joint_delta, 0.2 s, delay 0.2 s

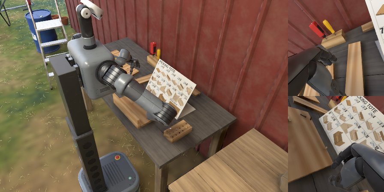R joints 37 63 -96 110 -16 -27 83, 404 -118 875, 2 2 -100, 77 64 3, 7, tips 17 30 124, 25 63 125, 6 44 75, -13 40 67. L joints 1 64 -38 110 10 -60 85, 497 367 941, 0 0 -100, -87 -50 0, 96, tips 17 12 122, 29 -104 124, 6 -106 125, -18 -106 121. Torso joints 839. Base. Camera -261 -1066 2048, 38 65 -66, 85 -52 -1

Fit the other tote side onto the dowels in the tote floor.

R500500500500500500500501t501500500i501501500m500500499r500500500 L533397487423451380611500t500500500i500500501m500500500r500500500 B500500500
